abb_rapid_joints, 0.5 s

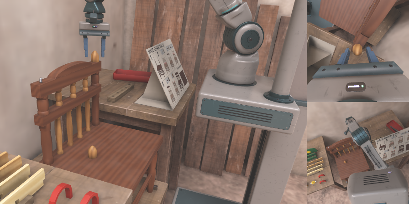R joints -23 37 -19 92 14 54 56, 605 92 1033, 0 0 -100, 84 54 0, 52. Torso joints 600. Base. Camera 109 996 1255, 24 -90 -38, -96 -29 8
MoveAbsJ [-23.1,36.6,-19.4,92.0,14.2,53.7,56.3], vmax, fine, tool0;
g_MoveTo 51.9;
Set_torso [600.3];
Set_base [0.0,0.0,0.0];

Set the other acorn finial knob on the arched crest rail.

MoveAbsJ [-28.3,27.8,-17.4,102.7,10.4,51.0,52.6], vmax, fine, tool0;
